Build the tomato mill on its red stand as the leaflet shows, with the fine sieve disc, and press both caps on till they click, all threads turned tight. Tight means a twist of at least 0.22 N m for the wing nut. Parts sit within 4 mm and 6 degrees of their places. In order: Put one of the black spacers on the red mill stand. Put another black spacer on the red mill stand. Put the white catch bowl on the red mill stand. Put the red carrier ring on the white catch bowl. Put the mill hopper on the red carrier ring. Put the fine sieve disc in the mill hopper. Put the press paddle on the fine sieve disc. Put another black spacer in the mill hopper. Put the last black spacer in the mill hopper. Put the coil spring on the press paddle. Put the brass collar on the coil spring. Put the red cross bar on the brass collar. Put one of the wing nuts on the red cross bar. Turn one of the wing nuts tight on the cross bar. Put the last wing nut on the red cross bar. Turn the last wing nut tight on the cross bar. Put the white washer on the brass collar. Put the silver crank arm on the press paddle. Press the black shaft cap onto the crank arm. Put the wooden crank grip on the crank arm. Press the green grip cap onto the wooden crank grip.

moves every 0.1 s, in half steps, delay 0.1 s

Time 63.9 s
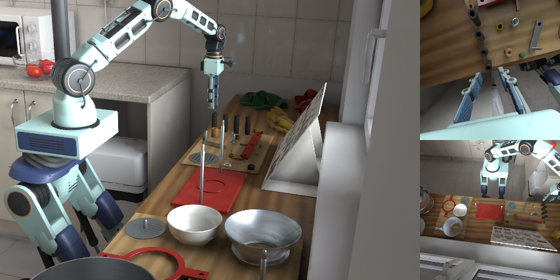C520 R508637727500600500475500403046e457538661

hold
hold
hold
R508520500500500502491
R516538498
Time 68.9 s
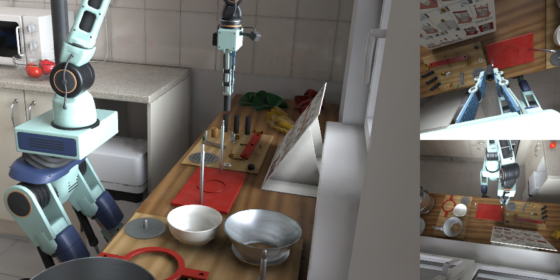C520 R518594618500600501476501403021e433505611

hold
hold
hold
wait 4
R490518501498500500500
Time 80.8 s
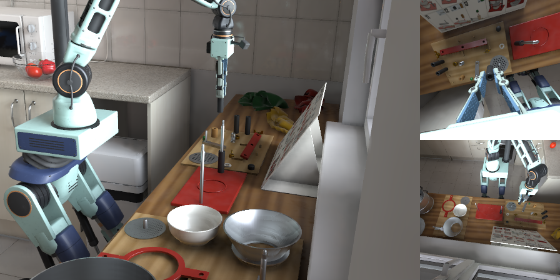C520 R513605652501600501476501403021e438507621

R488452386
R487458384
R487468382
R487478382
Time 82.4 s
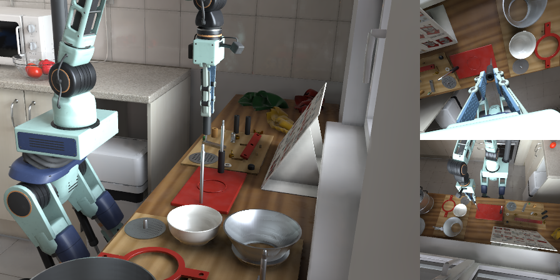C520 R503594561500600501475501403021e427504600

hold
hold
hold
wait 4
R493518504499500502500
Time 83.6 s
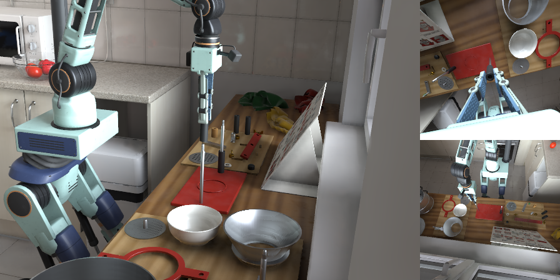C520 R501600562499600500475500403021e427504601

R500522500
R500534500
R500548500
R500562500
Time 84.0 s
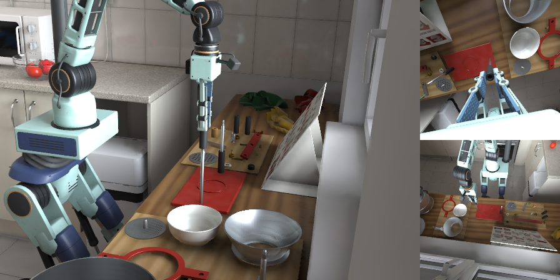C520 R501606562499600500475500403021e428505600

R500572500
R500576500
R500578500
R500578500
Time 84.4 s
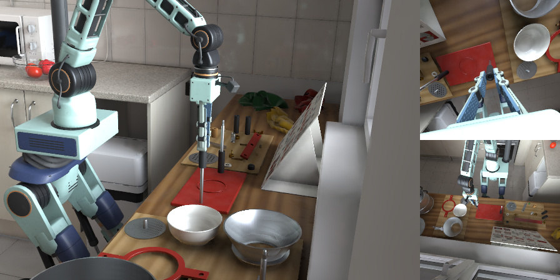C520 R501621562499600500475500403021e434507597

R500576500
R500572500
R500564500
R500546500
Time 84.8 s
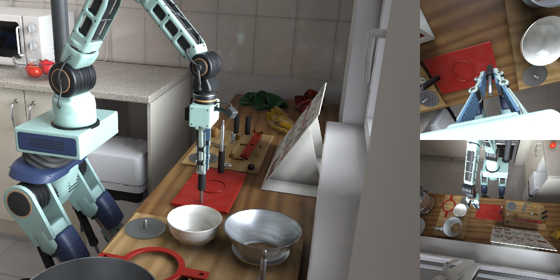C520 R501638562499600500475500403021e441512594

R500530500
R500522500
R500518500
hold
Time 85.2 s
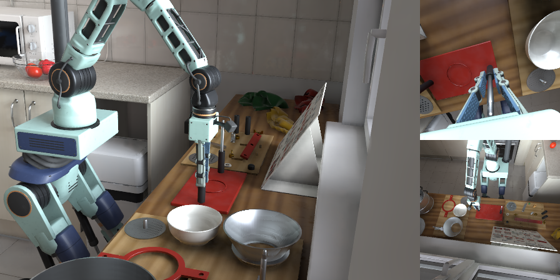C520 R500646562499600500475500403021e445515592

R500504500
hold
hold
R500500500
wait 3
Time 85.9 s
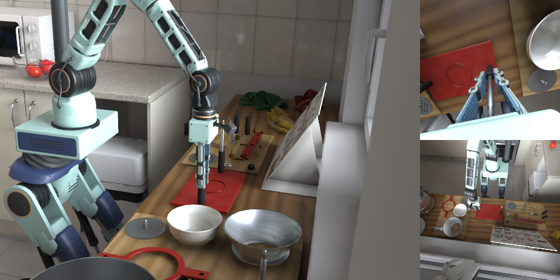C520 R500647562499600500475500403021e446515591

R500502500500500500516
hold
R500504500
hold
hold
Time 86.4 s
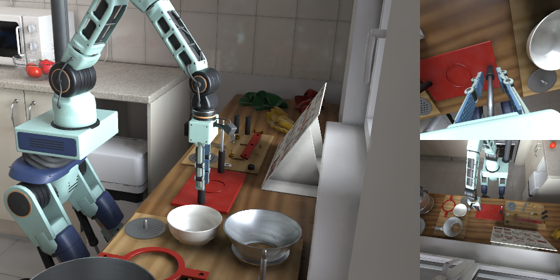C520 R500647562499600500475500403037e446515591

hold
R500488500
R500460500
R502430500
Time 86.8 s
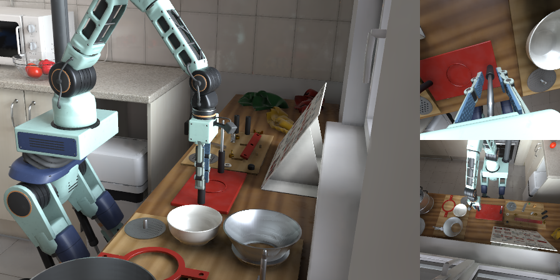C520 R500645562499600500475500403037e445515591

R502400500
R500384500500500502500
R500386502
R499402490499498502500
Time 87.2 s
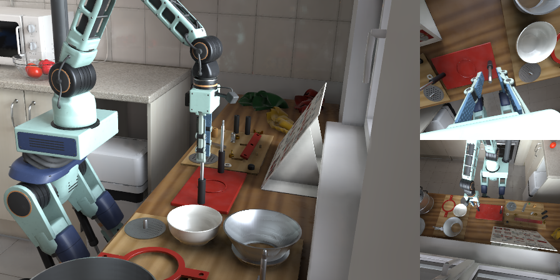C520 R501623562499600499475499403037e436508596

R498428461491492504500
R495466433484488504500
R494520417480484503500
R493564415478484503500
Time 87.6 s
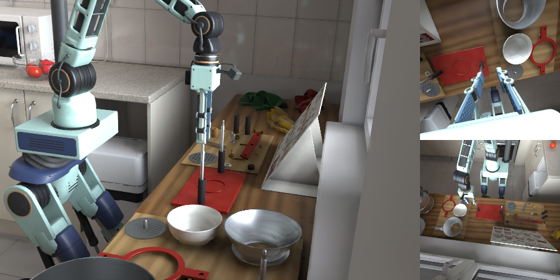C520 R500611552498600491481491402037e431506598

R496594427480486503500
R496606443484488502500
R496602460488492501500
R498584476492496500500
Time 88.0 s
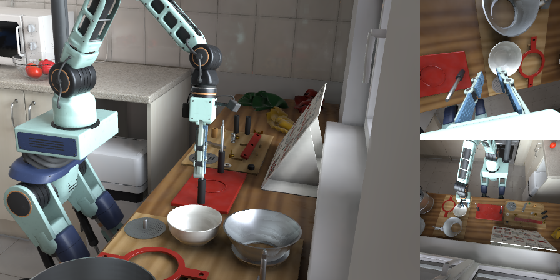C520 R499631537497598479491479403037e440511593

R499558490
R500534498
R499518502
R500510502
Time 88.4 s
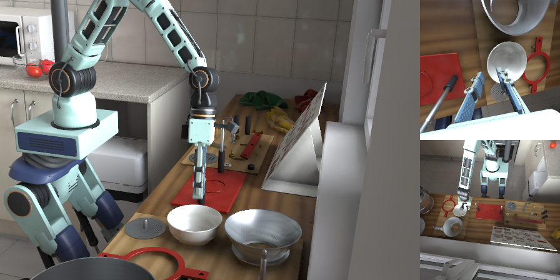C520 R499642535497597476492476403037e446516590

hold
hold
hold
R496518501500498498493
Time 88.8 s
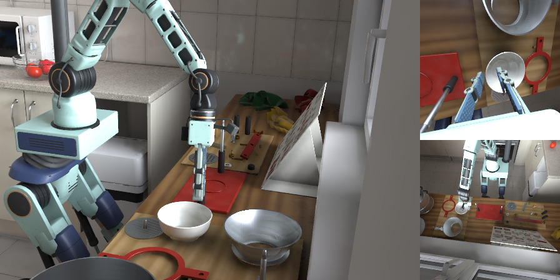C520 R499643535497597476492476403037e447516590

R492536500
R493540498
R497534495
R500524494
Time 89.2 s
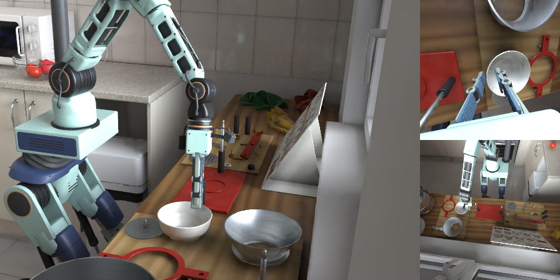C520 R497649535498597476493476403030e449518588

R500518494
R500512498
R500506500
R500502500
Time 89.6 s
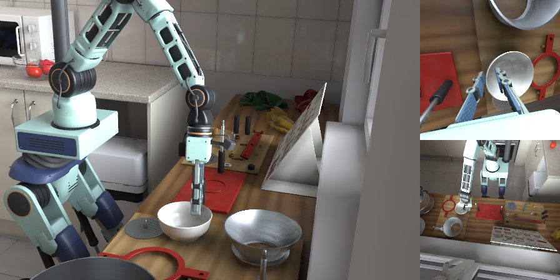C520 R497653534498597476493476403030e451520587

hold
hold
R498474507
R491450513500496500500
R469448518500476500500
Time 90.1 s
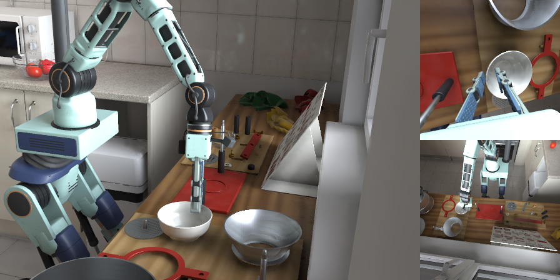C520 R497649535499597476493476403030e450519588

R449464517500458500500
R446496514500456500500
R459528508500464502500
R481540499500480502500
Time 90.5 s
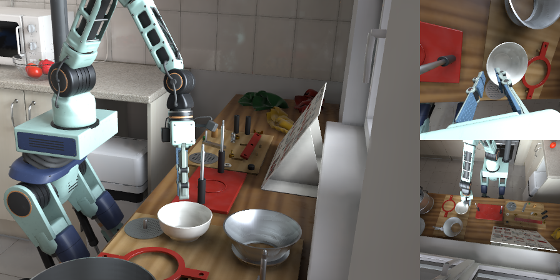C520 R487645539506597476520476405030e438511590

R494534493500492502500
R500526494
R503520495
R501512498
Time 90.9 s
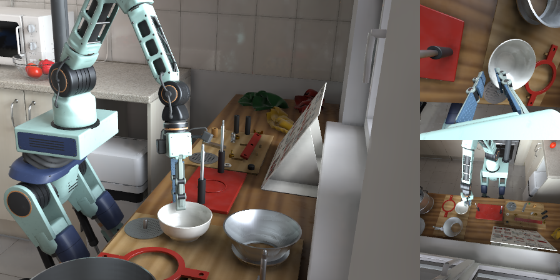C520 R486652537506597477527476407030e440513586

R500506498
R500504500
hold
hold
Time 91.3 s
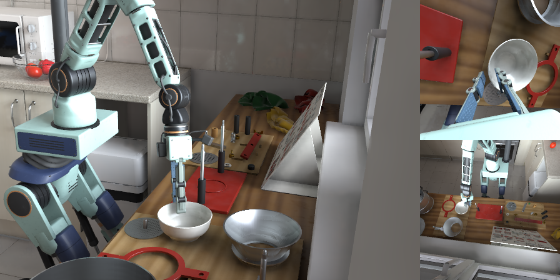C520 R486653537506597477526476407030e441514586

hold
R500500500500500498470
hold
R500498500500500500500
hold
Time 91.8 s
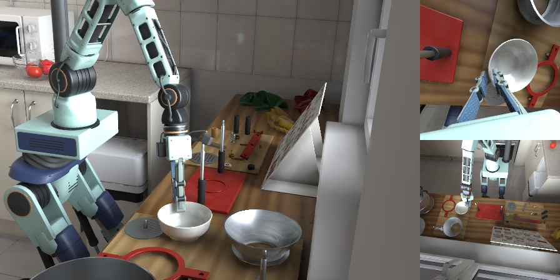C520 R486653537507597477526476407011e441514586

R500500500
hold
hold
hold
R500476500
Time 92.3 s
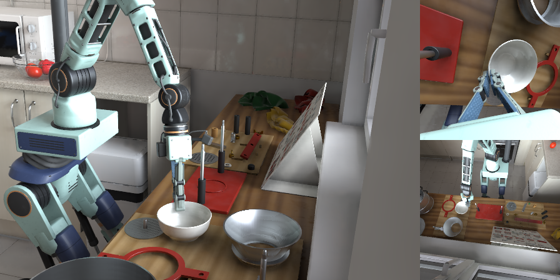C520 R486653537507597477526476407005e441514586

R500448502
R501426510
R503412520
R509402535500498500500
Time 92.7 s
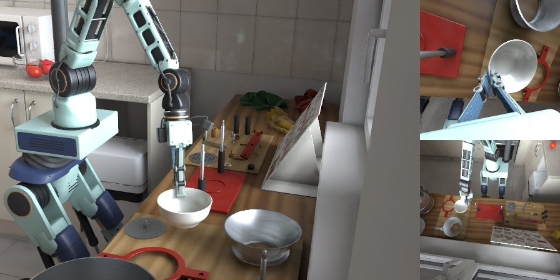C520 R486641539507597477526476407005e435510589

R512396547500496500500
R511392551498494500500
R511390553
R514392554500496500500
